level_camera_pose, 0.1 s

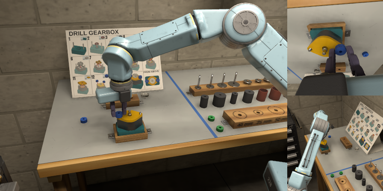R -65 406 599, 0 100 0, -93 0 -37, 24. Base. Camera 506, 1 50 87, 100 -1 0
R484601400500600500407500463024 B500500500

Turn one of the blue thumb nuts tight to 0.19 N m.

R484601400500600500404500472000
